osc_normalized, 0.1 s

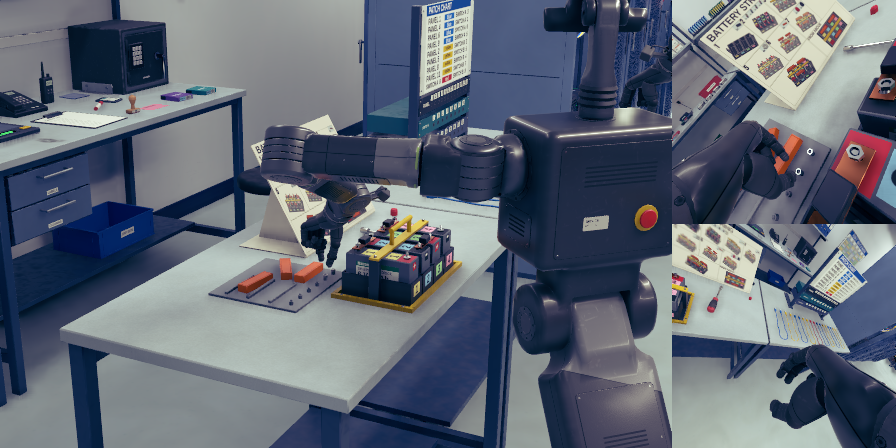R 369 -369 353, 1 0 -100, 99 17 1, 32, tips 15 24 124, 24 71 126, 6 70 125, -10 40 66, -22 39 60. L 485 340 58, 7 2 -100, -96 -28 -7, 7, tips 15 -31 124, 15 -63 125, 7 -44 74, -10 -40 66, -22 -39 59. Base. Camera -1399 940 792, 90 -30 -31, -31 -95 0

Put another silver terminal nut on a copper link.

[0.000, 0.000, 0.000, 0.000, 0.000, 0.000, 0.34, 0.000, 0.000, 0.000, 0.000, 0.000, 0.000, 0.000, 0.000, 0.000, 0.000, 0.000, 0.000, 0.000, 0.000, 0.000, -0.002, 0.000, -0.021, 0.000, 0.000, 0.000, 0.86, 0.000, 0.000, 0.000, 0.000, 0.000, 0.000, 0.000, 0.000, 0.000, 0.000, 0.000, 0.000, 0.000, 0.000, 0.000, 0.000, 0.000, 0.000]
